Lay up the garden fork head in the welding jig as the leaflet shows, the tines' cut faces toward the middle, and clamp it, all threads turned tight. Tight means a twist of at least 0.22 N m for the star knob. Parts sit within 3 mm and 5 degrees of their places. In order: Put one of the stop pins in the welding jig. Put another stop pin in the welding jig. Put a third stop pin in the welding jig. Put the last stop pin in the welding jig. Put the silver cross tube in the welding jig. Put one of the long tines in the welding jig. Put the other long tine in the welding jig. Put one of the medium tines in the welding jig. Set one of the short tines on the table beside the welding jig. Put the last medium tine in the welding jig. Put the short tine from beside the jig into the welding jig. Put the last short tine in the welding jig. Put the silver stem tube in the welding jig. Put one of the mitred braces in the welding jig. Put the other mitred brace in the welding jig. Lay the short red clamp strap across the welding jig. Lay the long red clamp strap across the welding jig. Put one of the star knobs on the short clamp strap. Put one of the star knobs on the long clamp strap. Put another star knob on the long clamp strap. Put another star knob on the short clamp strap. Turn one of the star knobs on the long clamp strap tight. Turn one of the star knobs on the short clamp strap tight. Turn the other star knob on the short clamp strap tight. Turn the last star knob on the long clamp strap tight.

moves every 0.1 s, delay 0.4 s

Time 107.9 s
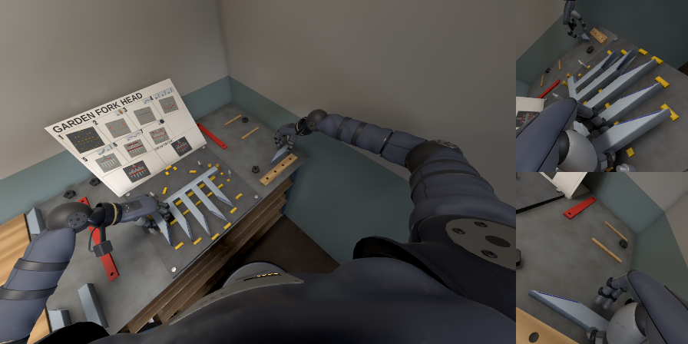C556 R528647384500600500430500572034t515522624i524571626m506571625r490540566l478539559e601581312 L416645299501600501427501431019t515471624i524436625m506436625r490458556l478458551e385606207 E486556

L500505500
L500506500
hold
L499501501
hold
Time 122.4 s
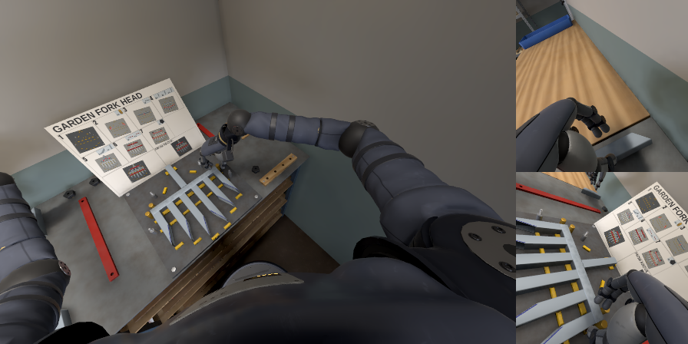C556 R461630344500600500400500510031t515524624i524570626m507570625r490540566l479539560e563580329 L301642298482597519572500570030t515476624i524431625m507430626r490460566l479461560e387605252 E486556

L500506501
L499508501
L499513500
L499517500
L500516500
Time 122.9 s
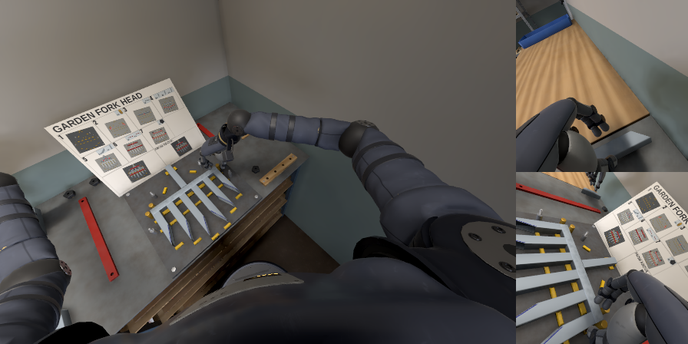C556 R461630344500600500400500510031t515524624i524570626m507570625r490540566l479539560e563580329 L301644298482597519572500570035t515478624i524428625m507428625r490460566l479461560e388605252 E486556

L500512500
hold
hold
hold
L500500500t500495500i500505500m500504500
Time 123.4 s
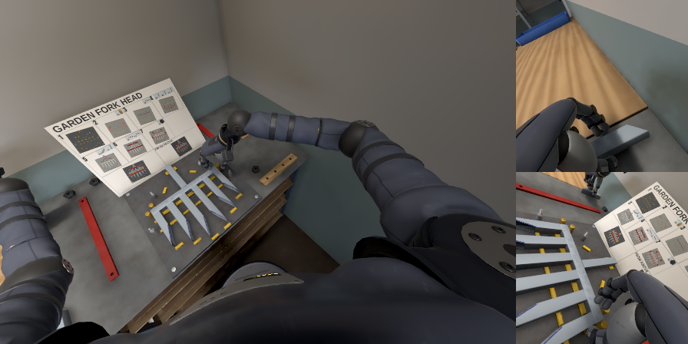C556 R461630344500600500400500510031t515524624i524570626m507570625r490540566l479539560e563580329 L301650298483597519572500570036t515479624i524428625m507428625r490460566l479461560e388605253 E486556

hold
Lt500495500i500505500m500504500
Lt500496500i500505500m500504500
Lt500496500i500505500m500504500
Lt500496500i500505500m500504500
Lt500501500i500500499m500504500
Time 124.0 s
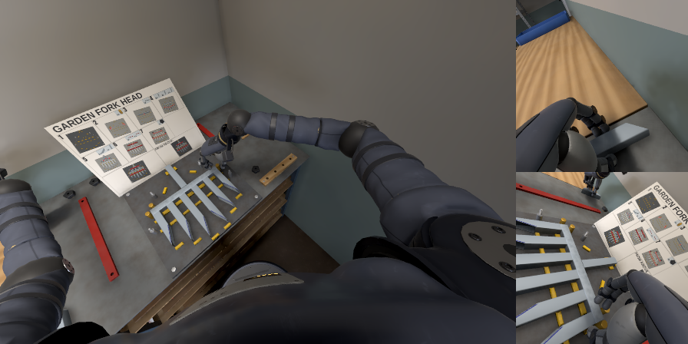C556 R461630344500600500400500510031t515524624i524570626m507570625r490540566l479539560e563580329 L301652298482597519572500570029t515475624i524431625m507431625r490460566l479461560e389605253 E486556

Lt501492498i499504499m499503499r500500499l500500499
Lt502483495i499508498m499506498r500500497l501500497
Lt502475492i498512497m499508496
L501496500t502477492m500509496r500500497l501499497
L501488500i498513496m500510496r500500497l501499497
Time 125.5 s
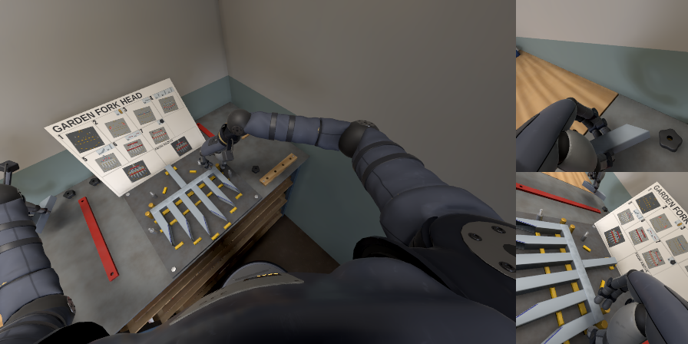C556 R461630344500600500400500510031t515524624i524570626m507570625r490540566l479539560e563580329 L316641303494597525598500521019t515470624i524436626m507436625r490459558l479460553e392614236 E486556

L532496511500535500500
L532496511501535499500
L532497511501535499500
L533496511500536499500
L533496512500536499500
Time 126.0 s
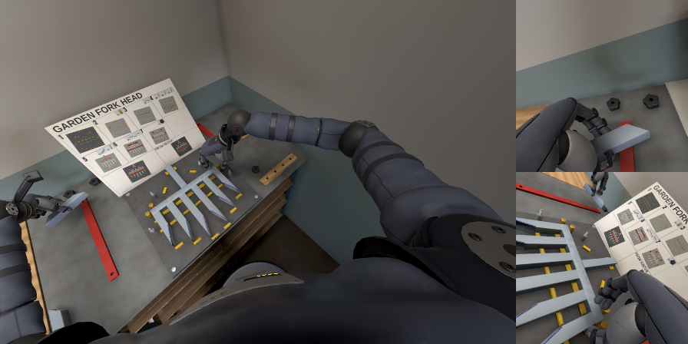C556 R461630344500600500400500510031t515524624i524570626m507570625r490540566l479539560e563580329 L335639309511597522590500456019t515470624i524436626m507436625r490458556l478459551e391614220 E486556

L532496512501535499500
L532497511501535499500
L533496512501535500500
L533496512500535500500
L533496512500535499500
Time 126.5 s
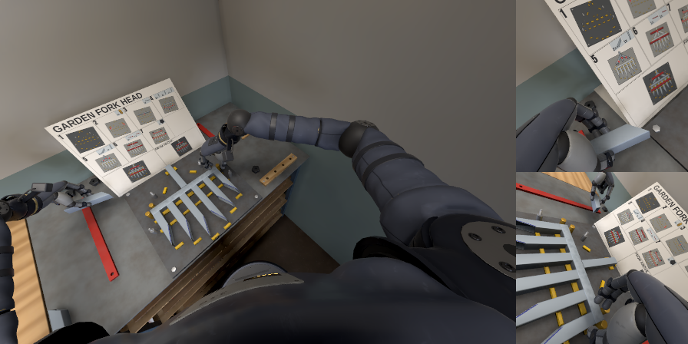C556 R461630344500600500400500510031t515524624i524570626m507570625r490540566l479539560e563580329 L354637314523597510543499410019t515470624i524436626m507436625r490458556l478458551e385609216 E486556

L533496512500535499500
L534496511500535499500
L534496511500534499500
L534496511500534500500
L535496511500535500500
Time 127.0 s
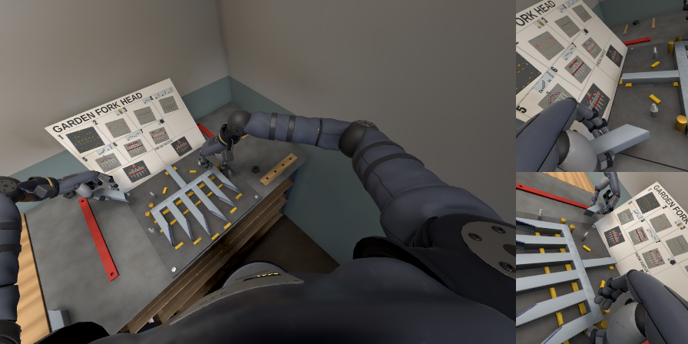C556 R461630344500600500400500510031t515524624i524570626m507570625r490540566l479539560e563580329 L372636320525597494477499403019t515470624i524436626m507436625r490458556l478458551e381604227 E486556

L535496512500535500500
L535497512500534500500
L535497511500534499500e510487538
L534502510500533499500t503478493m499511495r500499499e507482534
L530509508500530500500e508482531
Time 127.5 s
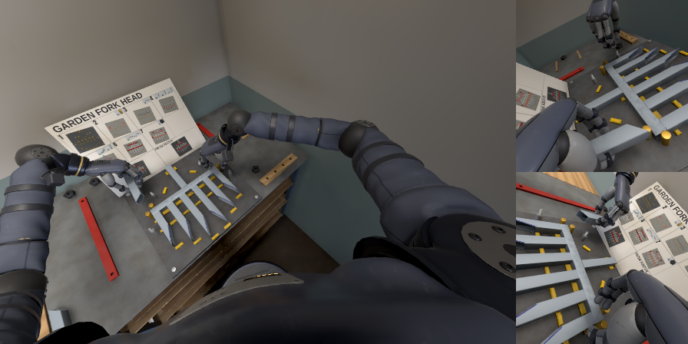C556 R461630344500600500400500510031t515524624i524570626m507570625r490540566l479539560e563580329 L391634326515597479422499438019t515470624i524436626m507436625r490458556l478458551e382601247 E486556

L522514506500522500500e510490523
L512517503500512500500
L504514501
L501507500501501500500
hold
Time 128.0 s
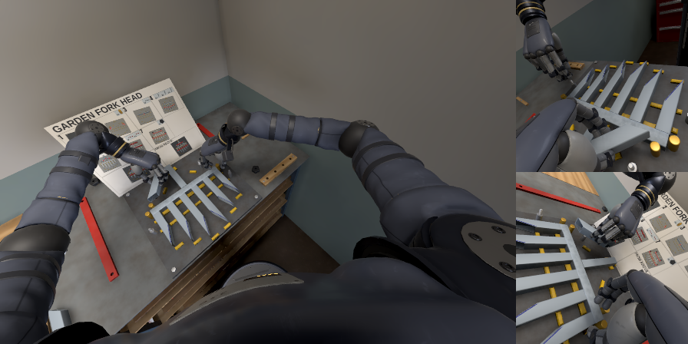C556 R461630344500600500400500510031t515524624i524570626m507570625r490540566l479539560e563580329 L408636331501597474400500494019t515471624i524436626m506436625r490457556l478458551e388594267 E486556

hold
L500499500
L500502500499499499500
L500508500499497499500
L501511500
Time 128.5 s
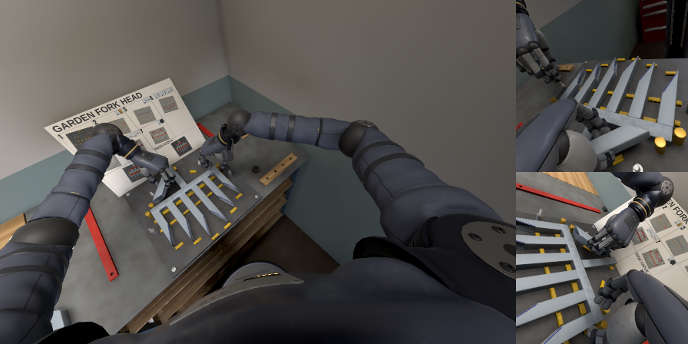C556 R461629344500600500400500510031t515524624i524570626m507570625r490540566l479539560e563580329 L410641331499597475400499502019t515471624i524436626m506436625r490457556l478458551e391594271 E486556

L501510500499499500500
L501507501
L503503501
L504503500
L502504499
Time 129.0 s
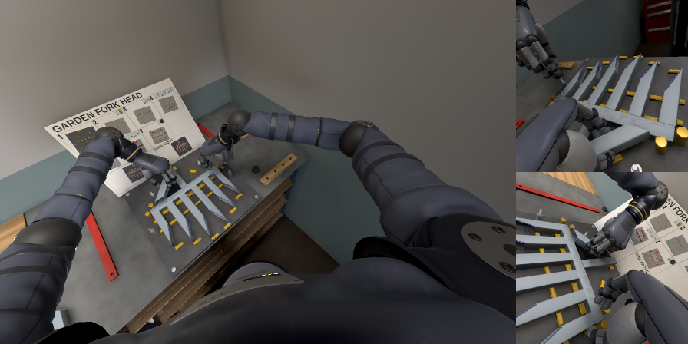C556 R461629344500600500400500510031t515524624i524570626m507570625r490540566l479539560e563580329 L410644331501596473400500499019t515471624i524436626m506436625r490457556l478458551e392595270 E486556

L500505499
L500506500
L501505500
hold
hold
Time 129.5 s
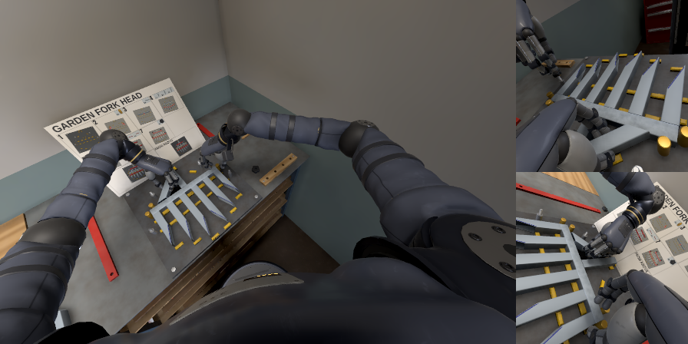C556 R461629344500600500400500510031t515524624i524570626m507570625r490540566l479539560e563580329 L411647332501596473400500499019t515471624i524437626m506436625r490457556l478458551e393596271 E486556

hold
R507500497500504500500 Lt501488497i499506498m500505498
R515500494500510500500 L500499500t501500500i500501500m500501500
R526500490500517500500 L500498500t500501500i500498500m500498500
R535500485500522500500 L500496500t500502500i500497500m500497500
R542500482500527500500 L500492499t500503500i500496500m500496500
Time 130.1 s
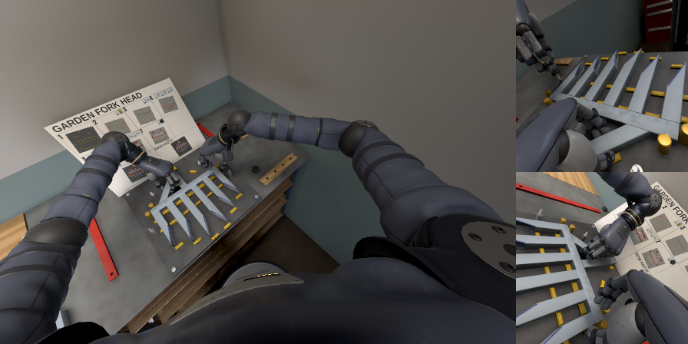C556 R461629344500600500400500510031t515524624i524570626m507570625r490540566l479539560e563580329 L411649331501596473400500499019t515471624i524437626m506436625r490457556l478458551e393596271 E486556

R545500480500531500500 L502486499501499500500t500503500i500496500m500496500
R543500481500530500500 L509478500503494500500t500503500m500499500r500500501l500500501
R538500484500526500500 L518473500506488501500m500499500r500501504l500501503
R528500488500519499500 L530473501509480502500l501503504
R518500492500512499500e509499495 L540477501512474503500t501500500r500502506l500501504
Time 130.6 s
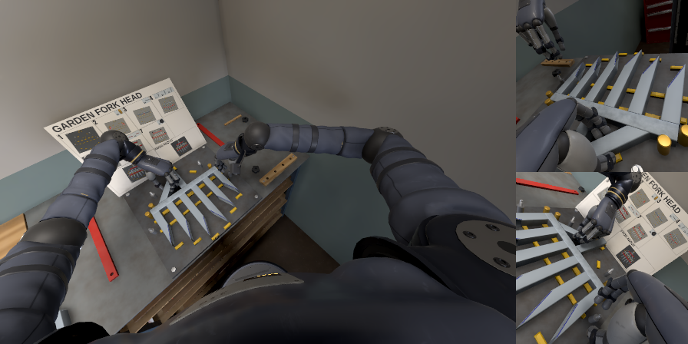C556 R476630338500600500410500543031t515524624i524570626m507570625r490540566l479539560e579582324 L411647331501596473400500499026t515474625i524433626m507433625r490457556l478458551e393596271 E486556

R508500497e504497499 L541482500512473504500r500500504
L537486500510476504500r500500504l500500502
R500501500499500499500 L529490501508482502500r500500502l501500502
L519494501505488501500r500500502
L509498501502494501500r500500502l500500502
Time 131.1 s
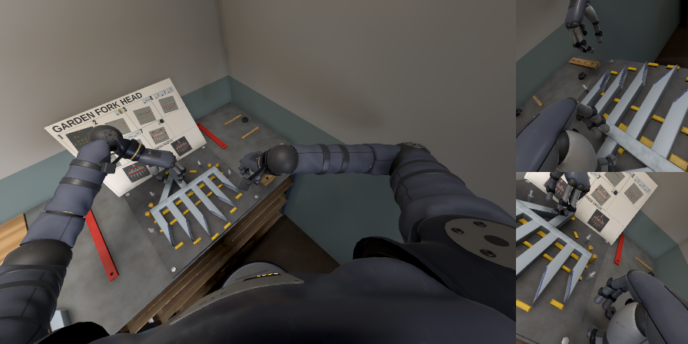C556 R493629331499600500434499575031t515524624i524570626m507570625r490540566l479539560e591586316 L421635333503599484403499475031t514477624i524430626m507431625r490458559l478461554e387600259 E486556

L502500500l500500502
Lr500501501
hold
Ll501501501
hold
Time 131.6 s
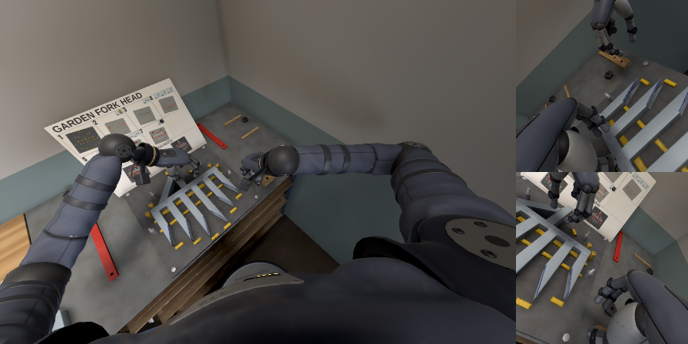C556 R494630330500600500436500577031t515524624i524570626m507570625r490540566l479539560e591585316 L437629333500600500418500443031t515476624i524430626m507430625r490459565l478460558e388605253 E486556

B500500503
B500500513
R500500500 B500500528
L499500499 B500500543
L498500499 B500500554
R498500500 L498500499 B500500563
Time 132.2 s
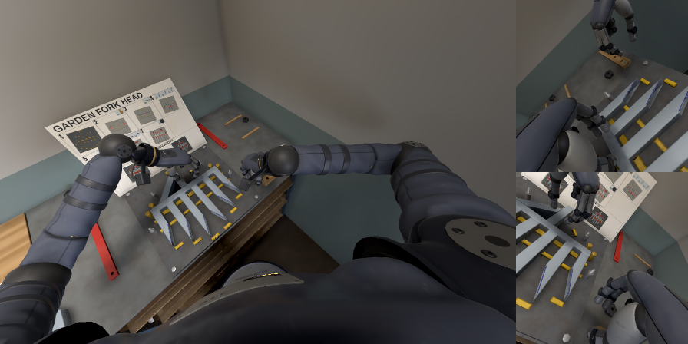C556 R494630330500600500436500577031t515524624i524570626m507570625r490540566l479539560e592585316 L437629333500600500418500443031t515476624i524430626m507430625r490460566l479461560e388605253 E486556

B500500569
B500500571
R500499499 B500500570
B500500566
B500500560
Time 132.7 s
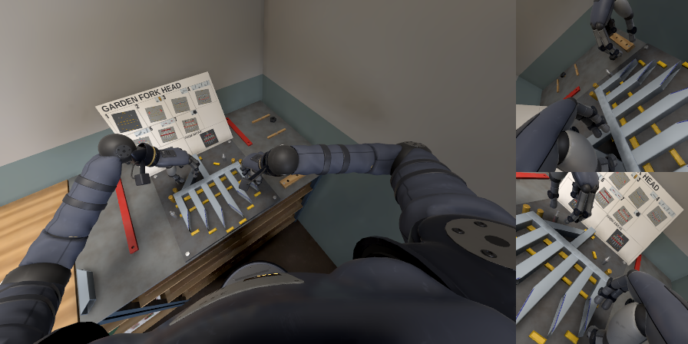C556 R494630330500600500436500577031t515524624i524570626m507570625r490540566l479539560e594586314 L437629333500600500418500443031t515476624i524430626m507430625r490460566l479461560e389604255 E486556

B500500550
B500500538
B500500523
R502500500 B500500509
L502500501
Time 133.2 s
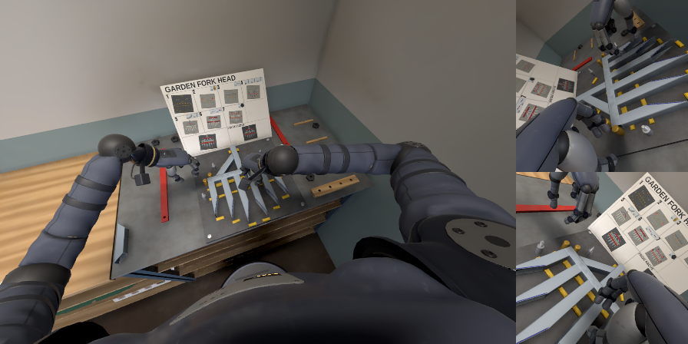C556 R494630330500600500436500577031t515524624i524570626m507570625r490540566l479539560e593586315 L437630333500600500418500443031t515476624i524430626m507430625r490460566l479461560e389604255 E486556

hold
hold
R500500500
hold
hold
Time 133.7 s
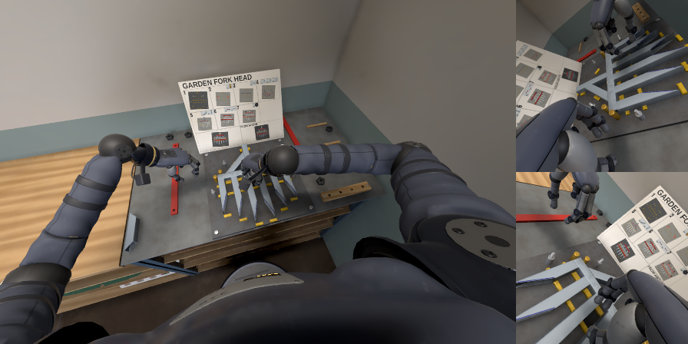C556 R494630330500600500436500577031t515524624i524570626m507570625r490540566l479539560e591585316 L437630333500600500418500443031t515476624i524430626m507430625r490460566l479461560e388605252 E486556

hold
Rt500499500i500501500
Rt499492502i498510502m499491494
Rt500479502i497523502m498478478
Rt501473500i494526499m499477463
Rt500473497i493524496m502484460
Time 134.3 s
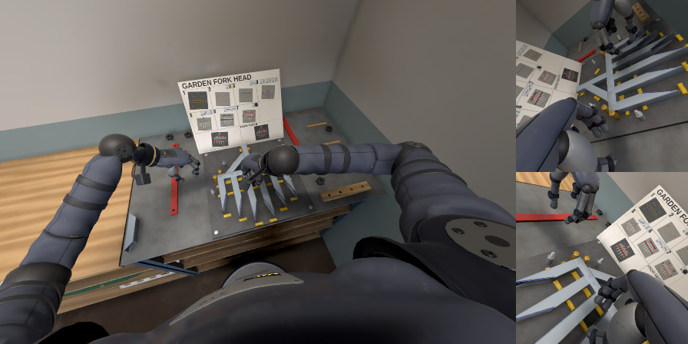C556 R495630330500600500436500577031t515524624i524570626m507570625r490540566l479539560e592585316 L437630333500600500418500443031t515476624i524430626m507430625r490460566l479461560e388605252 E486556

Rm502494475
Rt500491498i497509497m500500487
Rm500500495
hold
R502501503500503500500t500508501i500491501m500500499 L498500498500497500500t500502500i500497500m500497500
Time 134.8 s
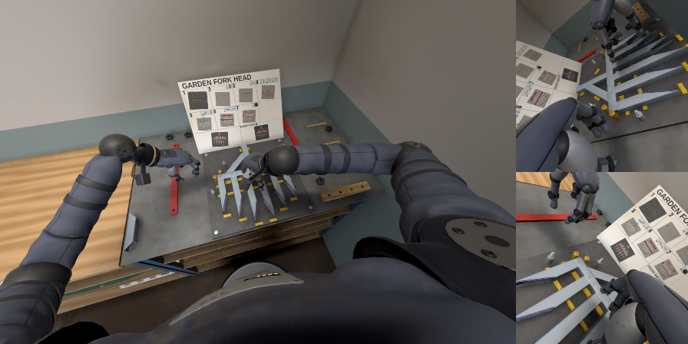C556 R495630330500600500436500577059t515497625i518597627m506544588r490540566l479539560e592585316 L437630333500600500418500443031t515476624i524430626m507430625r490460566l479461560e388605252 E486556

R507502509500507500500t500511501i500489501 L496501496499493500500
R513504517500514500500t500514501i500488501 L492502492499485499500
R520507527500523500500t500511496i500487491 L487503488499477498500
R526510534500529500500t500511490i500487486 L483504484498471498500
R530511539500533500500t501512483i501489483 L480505482498467498500
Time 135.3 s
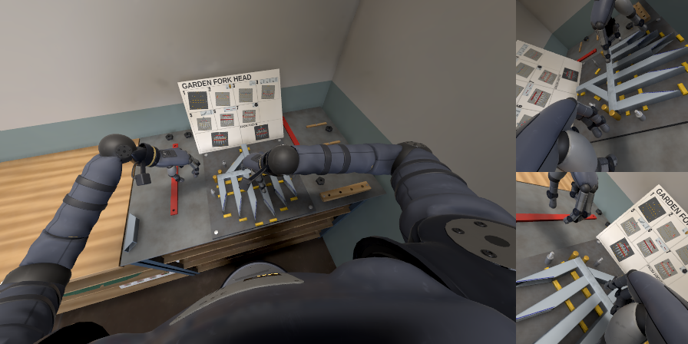C556 R495630331500600500438500578068t515490624i515603625m506543575r490540566l479539560e592586316 L437630333500600500419500442032t515477624i524430626m507430625r490460566l479461560e388605252 E486556

R531511542501535500500t501510486i501491490e497503500 L479506480499465497500
R531512543501535500500t500510491i500497496 L479506480499464497500
R531511543501535499500t499504497i500496499 L479505481499464497500e507510467
R532512543500535499500t500504499i500497500 L480505481500464497500
R532511543500535500500i500497499m500500499l500500499 L480506480500464497500
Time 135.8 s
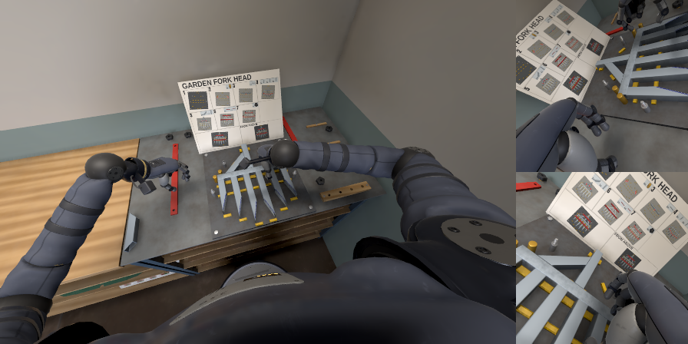C556 R505633344500600499472501596038t516509618i516581614m506544575r490540566l479539560e594588314 L430631327503600497447499415036t515478624i524427626m507427625r490460566l479461560e384606237 E486556

R532511543500536500500i500499500l501500500 L480506480500464497500
R531512543501536499500t500502499i500497499l500500499 L480506480500464497500
R530512543501535499500t500506499i501493498m500500497r500500497l500501498e471500513 L480507480501464497500
R529511541501533499500t500499500i500499500m500500501r500501500l500500501 L480507480501464498500
R528509539501531500500t500498501i499503501m500500501r500500501l500500501 L481506479501464498500
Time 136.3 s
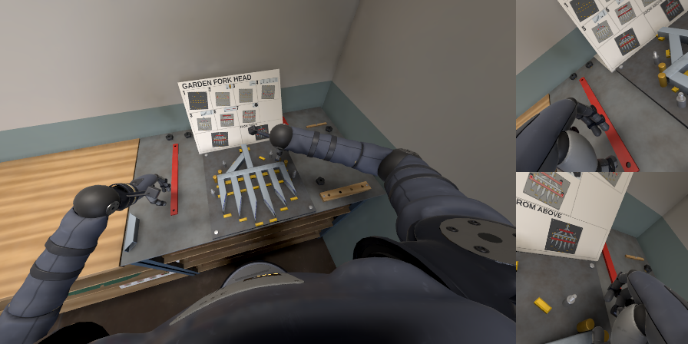C556 R525641371499600499544501590023t516520606i517573607m506544574r490540566l478539560e588591315 L418635315511599503519500402036t515478624i524427626m507427625r490460566l479461560e387611219 E486556

R522508531500526500500t500497501 L481506480502464498500
R515505521500518499500 L481507480502464499500
R508502512501510499500 L481507480502464499500e526514500
L482507480502464499500e524513503
R500500501 L483506481502466500500e524512506
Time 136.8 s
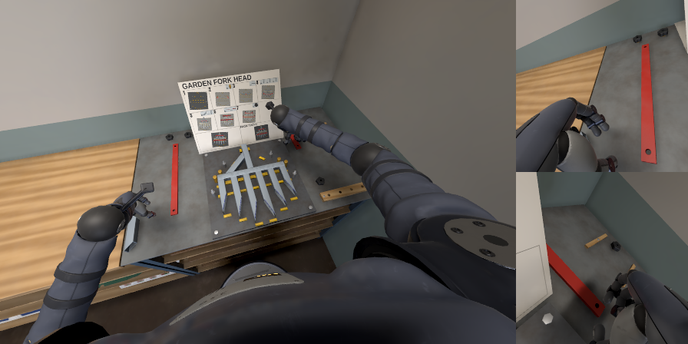C556 R541647393500600500589500545020t516522606i517570607m506544574r490540565l478539559e572591321 L407638304511598514577500437036t515478624i524427626m507427625r490460566l479461560e400619209 E486556

L484506482502468500500e522511508
L487505486502474500500e517508509
L491504491501482500500e516507509
L496502495500489500500e515505507
L499501498e508503505
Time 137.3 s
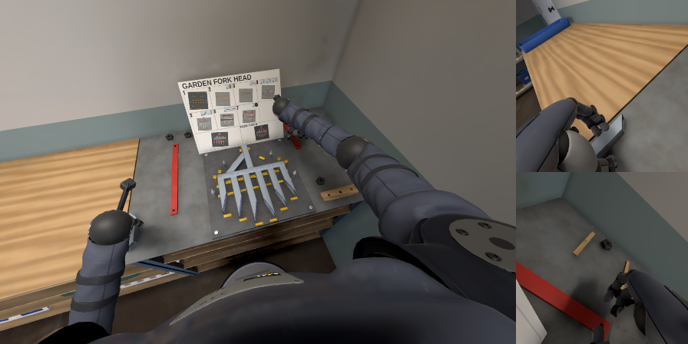C556 R546649399500600500596500528022t516521607i517573607m506544574r490540566l478539560e564589324 L395640294500597524600500499036t515478624i524427626m507427625r490460566l479461560e414626208 E486556

Le502501502
hold
hold
L500506500500501500500
L500512500500502500500
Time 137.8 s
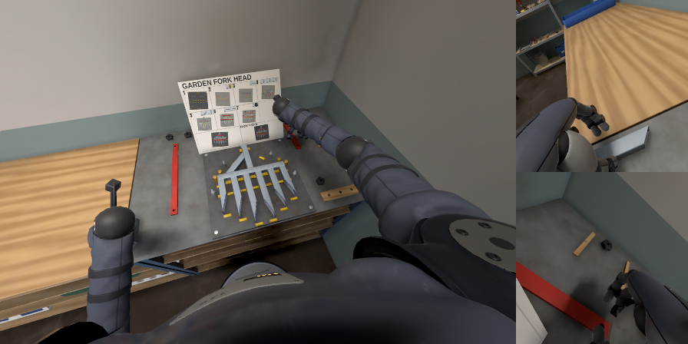C556 R546649400500600500596500528022t516521607i517573607m506544574r490540566l478539560e564589324 L391642289492596525596500529036t515478624i524427626m507427625r490460566l479461560e422629211 E486556

L499517500500502500500
L499519501500502500500
L500517500
L500512500
L500506500
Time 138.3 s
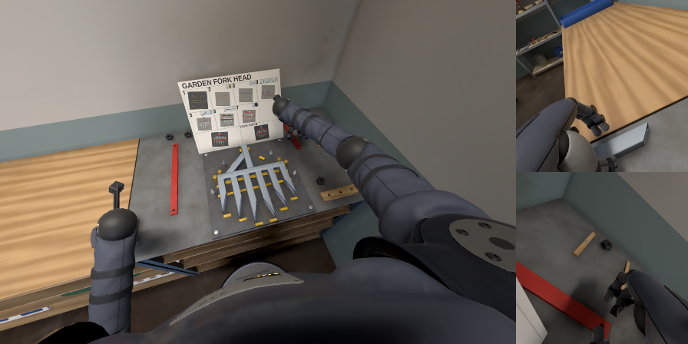C556 R546648399500600500596500528022t516521607i517573607m506544574r490540566l478539560e564589324 L391645289493597525596500528036t515478624i524427626m507427625r490460566l479461560e422629209 E486556

hold
hold
hold
Lt500494500i500506500m500505500
hold
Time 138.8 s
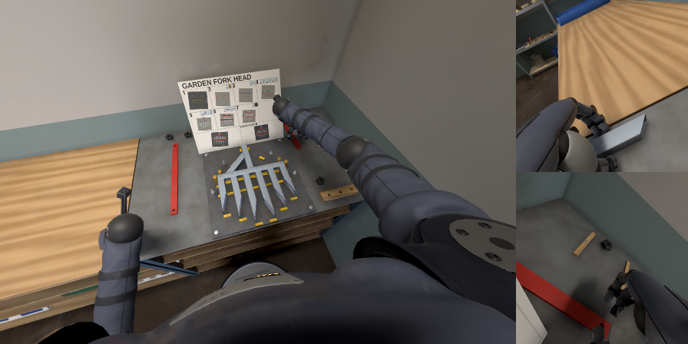C556 R546648399500600500596500528022t516521607i517573607m506544574r490540566l478539560e564589324 L390652289493597525597500526036t515478624i524427626m507427625r490460566l479461560e424629206 E486556

Lt500494500i500506500
Lt500495500i500506500m500505500
Lt500496500i500506500
Lt500500499i500502499m500505500
Lt500495498i499504498m500501499
Lt501485496i499508498m499504498r500500498l500499498
Lt502477493i499511497m499507497r500500497l501500497
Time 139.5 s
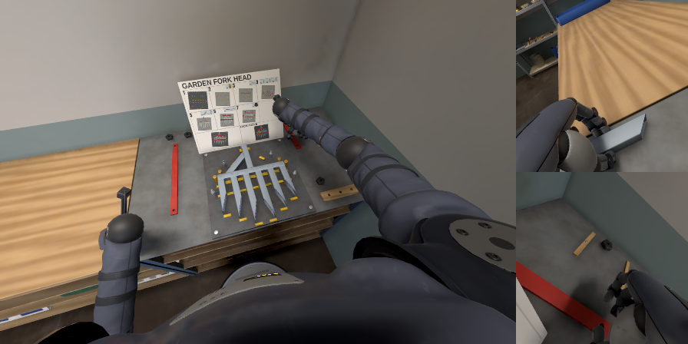C556 R546648399500600500596500528022t516521607i517573607m506544574r490540566l478539560e564589324 L390652289493597525597500526023t515472625i524435626m507434625r490460566l479461560e424629206 E486556

Lt503476492i498512496m499509496l501500497
L500495500i498513496m500510496r500500497l501500497
L501487500r500500497e494499504
L507477505500505500500l500500498
L518468514500512500500r500500497l500500498
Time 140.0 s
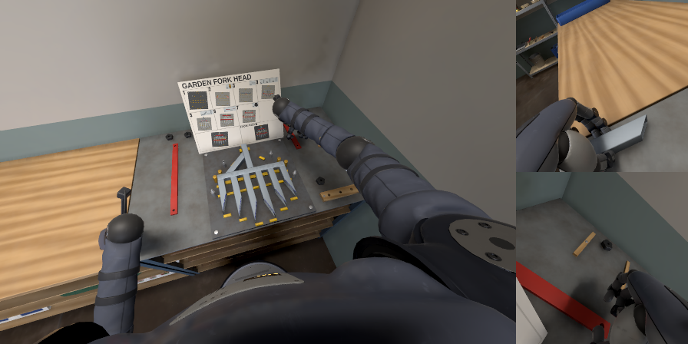C556 R546648399500600500596500528022t516521607i517573607m506544574r490540566l478539560e564589324 L390652289493597525597500526020t515470624i524436626m506435625r490460564l479461558e424629206 E486556

L531468524500520500500
L542475533500527500500r500499497l500499498e491500524
L548483537500531500500e492500526
L550490539500532500500e495500527
L551494539500532499500r500499498l500499499e497500528
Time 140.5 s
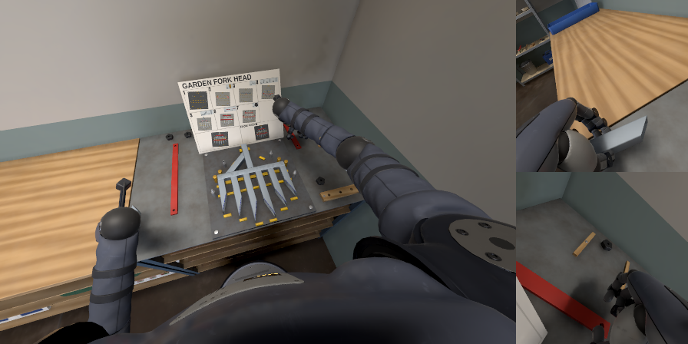C556 R546648400500600500596499528022t516521607i517573607m506544574r490540566l478539560e564589325 L396641294496597526599500514019t515470624i524436626m507435625r490460560l479461554e421629210 E486556

L552496540500533499500e498499529
L552498540501533499500e499498530
L552498540501533499500r499498499l500499499
L552499541500533499500
L552499541501533499500
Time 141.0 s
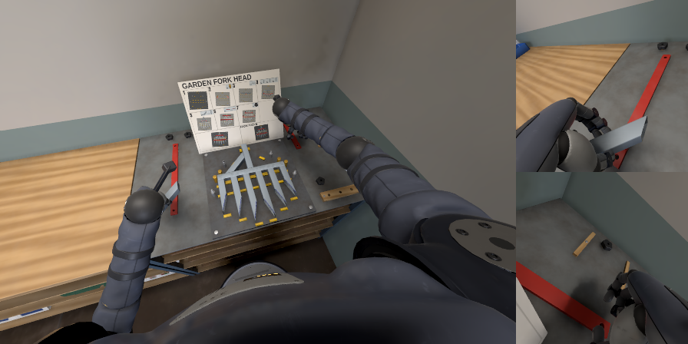C556 R546649399500600500596499528022t516521607i517573607m506544574r490540566l478539560e564589324 L423634314511597523590500457019t515470624i524436626m507435625r490459557l478459552e418629225 E486556

L552498541501533499500
L552498541501533499500e503486543
L553498541501533499500e495477548
L553498541500533499500e491469553
L552499541500532499500e502468552
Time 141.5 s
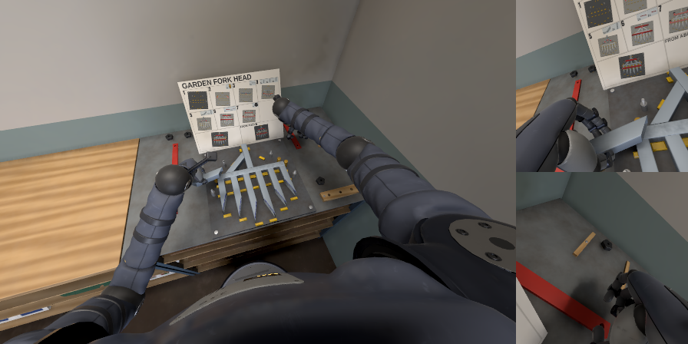C556 R546648399500600500596500528022t516521607i517573607m506544574r490540566l478539560e564589324 L452633336522597512547500412019t515470624i524436626m507435625r490457556l478458551e419627244 E486556

L552500541500532498500
L551503539501531498500
L547509535501528498500
L535515526501520499500e526474529
L518518514501511499500e511482516
